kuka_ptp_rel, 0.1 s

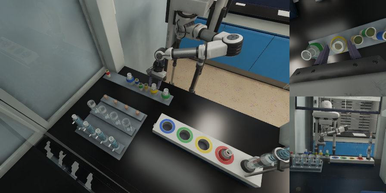R joints -65 104 97 142 108 70 -80, 617 -28 94, 35 -1 -94, -4 -100 0, 52. Torso joints 654. Base. Camera 1169 265 862, -47 -32 -82, -51 86 -4

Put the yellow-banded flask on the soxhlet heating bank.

PTP_REL {A1 0.03, A2 0.00, A3 -0.03, A4 -0.03, A5 -0.06, A6 0.01, A7 0.01}
GRIP(25.4)
